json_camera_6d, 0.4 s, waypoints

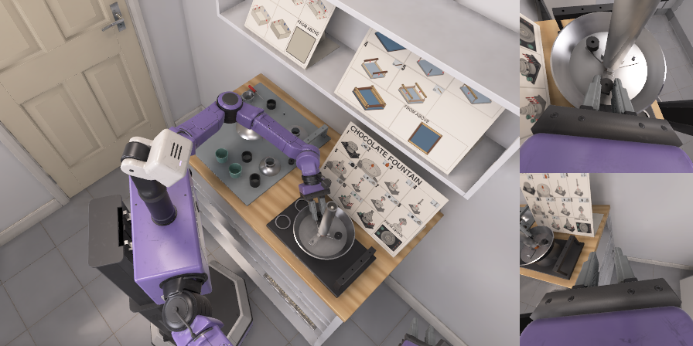R 429 412 1005, 39 -35 85, 89 39 -25, 31. L 208 148 1332, 21 95 23, -95 25 -16, 23. Base. Camera 1325, 0 -53 -85
{"right": {"position": [0.429, 0.412, 1.005], "rotation": [0.251, -0.850, -0.463, 0.886, 0.394, -0.245], "gripper": 0.031}, "left": {"position": [0.208, 0.148, 1.332], "rotation": [0.210, 0.184, -0.960, -0.954, 0.253, -0.160], "gripper": 0.023}, "base": [0.000, 0.000, 0.000]}

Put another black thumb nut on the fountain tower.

{"right": {"position": [0.429, 0.411, 1.006], "rotation": [0.251, -0.850, -0.463, 0.886, 0.394, -0.245], "gripper": 0.031}, "left": {"position": [0.208, 0.148, 1.332], "rotation": [0.205, 0.175, -0.963, -0.954, 0.255, -0.157], "gripper": 0.038}, "base": [0.000, 0.000, 0.000]}
